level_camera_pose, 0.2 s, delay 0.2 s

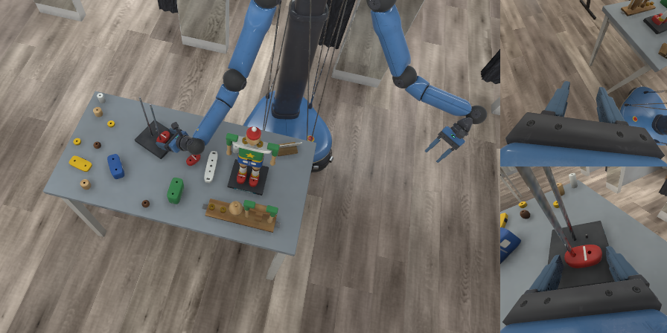R -300 1589 929, -68 56 48, 58 0 81, 81. L 852 1442 796, -55 69 -46, -64 0 77, 51. Base. Camera 1637, 5 89 45, 100 -5 0
R425897482432556548558500581081 L713860449445569454436500577051 B500500500

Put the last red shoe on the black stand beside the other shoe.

R433892476429557541550500587060
